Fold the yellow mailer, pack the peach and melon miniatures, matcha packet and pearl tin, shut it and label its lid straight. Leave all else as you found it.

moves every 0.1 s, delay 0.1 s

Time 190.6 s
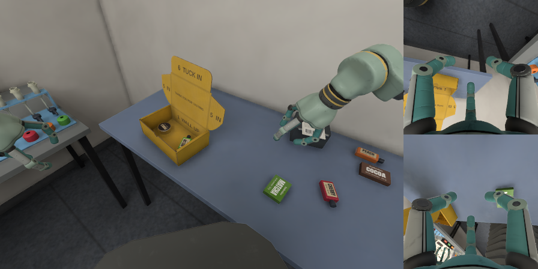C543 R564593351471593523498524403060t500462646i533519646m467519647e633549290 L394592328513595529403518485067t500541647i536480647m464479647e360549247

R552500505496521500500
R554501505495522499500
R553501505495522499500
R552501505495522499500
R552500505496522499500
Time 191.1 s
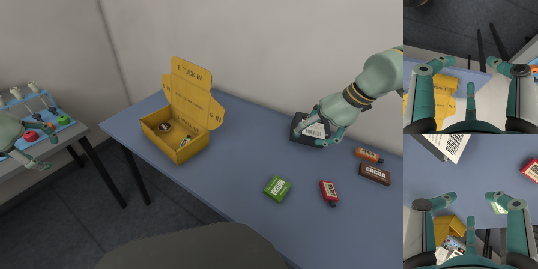C543 R586593353479595525468517407060t500462646i533519646m467519647e637551281 L394592328513595529403518485067t500541647i536480647m464479647e360549247

R552500505496522499500
R553500505496522499500
R553501506496522499500
R553501506496522499500
R552501506496522499500
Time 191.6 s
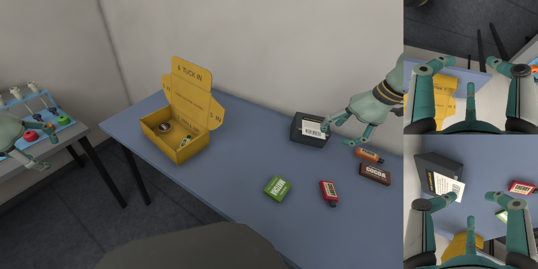C543 R610594357488596524438512422060t500462646i533519646m467519647e639551277 L394592328513595529403518485067t500541647i536480647m464479647e360549247

R552500505495522499500
R552500505495522499500
R552500506495522499500
R551501506496522499500
R547506505494520499500
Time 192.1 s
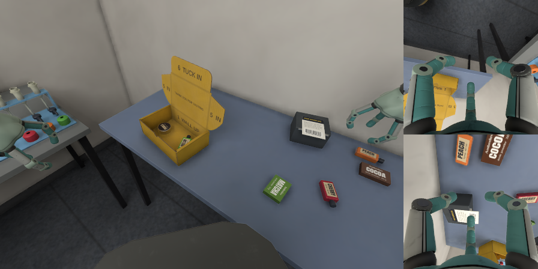C543 R633595360496598519416507447060t500462646i533519646m467519647e638551280 L394592328513595529403518485067t500541647i536480647m464479647e360549247

R541514504492517499500e489496524
R528528503487512499500e483498533
R517537503485507500500
R507530501488503500500
R502514500
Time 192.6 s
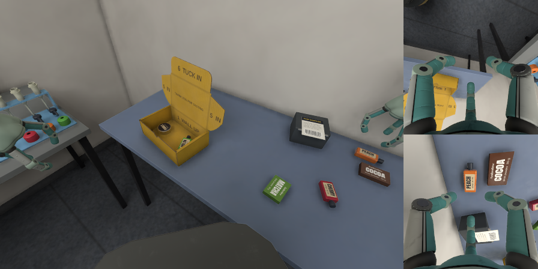C543 R648606361499600503406500465060t500462646i533519646m467519647e631551292 L394593328513595529403518485067t500541647i536480647m464479647e360549247

hold
hold
hold
hold
hold
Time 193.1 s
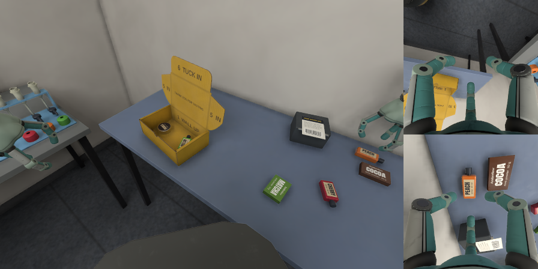C543 R648608361499600500406499465060t500462646i533519646m467519647e631551293 L394592328513595529403518485067t500541647i536480647m464479647e360549247

R499498500
R499498500
hold
hold
hold
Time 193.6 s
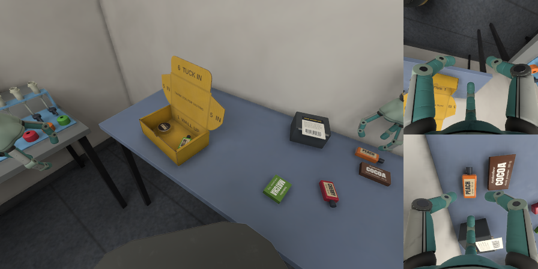C543 R648608362499600500406499465060t500462646i533519646m467519647e631551293 L394592328513595529403518485067t500541647i536480647m464479647e360549247

R500511499
R501522499500499499500
R501529499
R501527500
R500522500
R500519499501500500500
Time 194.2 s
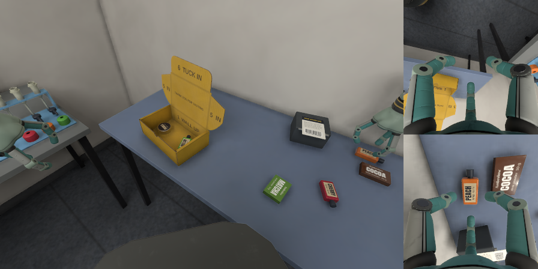C543 R649618362500600500407500464060t500462646i533519646m467519647e630556294 L394592328513595529403518485067t500541647i536480647m464479647e360549247

R499517499
R499516498
R499510499
hold
hold
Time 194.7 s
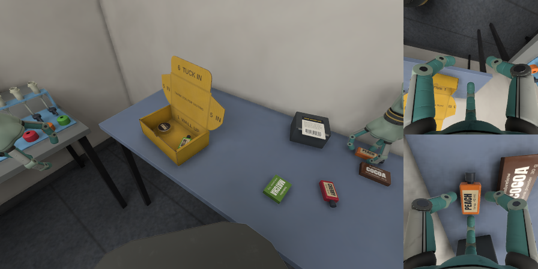C543 R649626362500600500407500464060t500462646i533519646m467519647e630558294 L394592328513595529403518485067t500541647i536480647m464479647e360549247

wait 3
R500498498
hold
R500498498
hold
hold
Rt500504500i496498500m505497500
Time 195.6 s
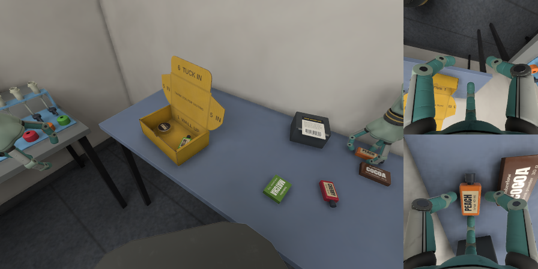C543 R649626362500600500407500464060t500462646i533519646m467519647e630558294 L394592328513595529403518485067t500541647i536480647m464479647e360549247

hold
Rt500504500i496498500
Rt500504500i496498500m505497500
Rt500504500i496498500m505497500
Rt500504500i496498500
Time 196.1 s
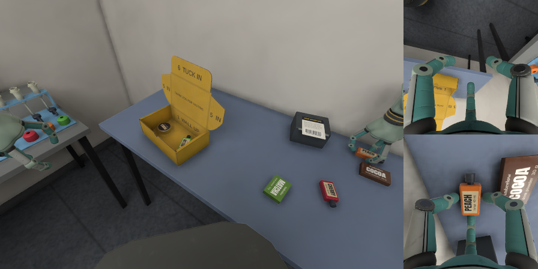C543 R649626362500600500407500464047t500468646i528516646m474516647e630558294 L394592328513595529403518485067t500541647i536480647m464479647e360549247

Rt500504500i496498500m505497500
Rt500504500i496498500m505497499
Rt500504500i496498500
Rt500501500i499499500m502499499
Rt500503499i495497498m506496498
Rt500507497i491494496m510494496
Rt500509497i489494496m512493495
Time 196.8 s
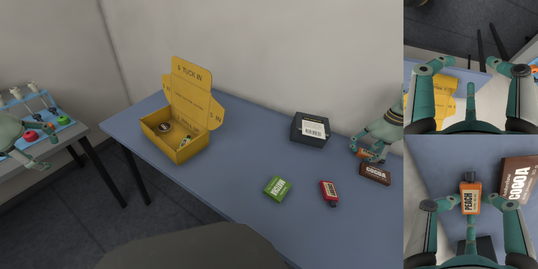C543 R649626362500600500407500464039t500471647i524514646m477514647e630558294 L394592328513595529403518485067t500541647i536480647m464479647e360549247

Ri490494496
hold
hold
R499476498501500500500
R499454498503500500500
R499436498507500499500
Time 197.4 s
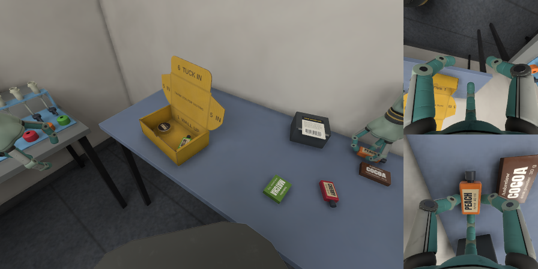C543 R649619362500600501407501464038t500472646i524514646m478513646e631556292 L394592328513595529403518485067t500541647i536480647m464479647e360549247

R497435497510500499500
R488444496511500500500
R477456495510501502500
R461471495508501503500
R449483495506501505500
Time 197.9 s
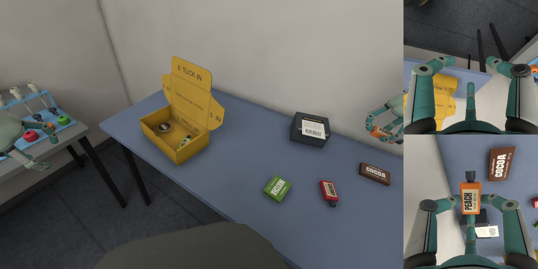C543 R642597361499599516406505465038t500472646i524514646m478513646e637551282 L394592328513595529403518485067t500541647i536480647m464479647e360549247

R440490494504501506500
R437494493503501507500
R437494493503501507500
R436495493503501507500
R436494494503500507500m509493496
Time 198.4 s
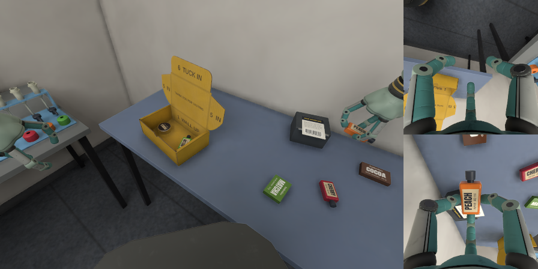C543 R615594359491597522406499467037t500472646i524514646m478513646e638551279 L394592328513595529403518485067t500541647i536480647m464479647e360549247

R436495493503500507500
R437495494503501507500
R441495493503501507500e494497511
R458496495
R480497497501500503500
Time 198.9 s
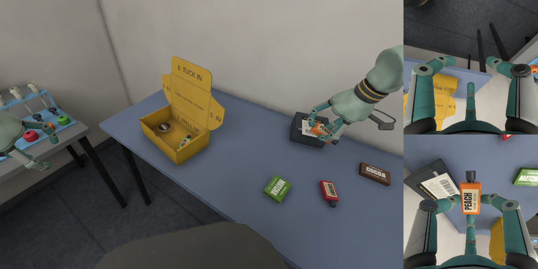C543 R588593356482595526406491468037t500472646i524514646m478512646e637551283 L394593328513595529403518485067t500541647i536480647m464479647e360549247

hold
hold
R501498499
R500498499
hold
B500502498
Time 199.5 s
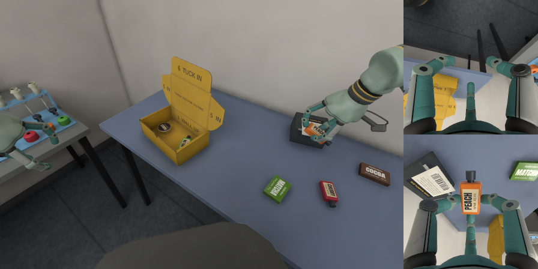C543 R587593356481595526406490468037t500472646i524514646m478512646e637551283 L394593328513595529403518485067t500541647i536480647m464479647e360549247

B501507493
B503515484
B506523475
B508531467
B509539460
